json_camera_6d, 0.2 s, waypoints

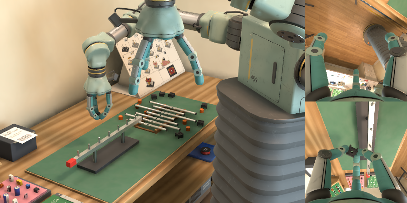R -188 46 1769, -1 91 41, 38 38 -85, 16, tips 0 -29 148, 8 6 147, -8 6 147. L 13 -51 1042, -1 92 40, -38 -37 85, 142, tips 0 82 147, 71 -41 147, -71 -41 147. Base. Camera 906, 1 -92 -40
{"right": {"position": [-0.188, 0.046, 1.769], "rotation": [0.926, -0.149, 0.347, 0.377, 0.378, -0.845], "gripper": 0.016, "thumb": [0.000, -0.029, 0.148], "index": [0.008, 0.006, 0.147], "middle": [-0.008, 0.006, 0.147]}, "left": {"position": [0.013, -0.051, 1.042], "rotation": [-0.925, 0.147, -0.351, -0.380, -0.373, 0.846], "gripper": 0.142, "thumb": [0.000, 0.082, 0.147], "index": [0.071, -0.041, 0.147], "middle": [-0.071, -0.041, 0.147]}, "base": [0.000, 0.000, 0.000]}

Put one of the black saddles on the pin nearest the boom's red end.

{"right": {"position": [-0.204, 0.075, 1.699], "rotation": [0.810, -0.227, 0.540, 0.586, 0.328, -0.741], "gripper": 0.001, "thumb": [0.000, -0.017, 0.144], "index": [0.004, -0.002, 0.144], "middle": [-0.004, -0.002, 0.144]}, "left": {"position": [0.013, -0.051, 1.042], "rotation": [-0.925, 0.146, -0.352, -0.381, -0.374, 0.846], "gripper": 0.142, "thumb": [0.000, 0.082, 0.147], "index": [0.071, -0.041, 0.147], "middle": [-0.071, -0.041, 0.147]}, "base": [0.000, 0.000, 0.000]}
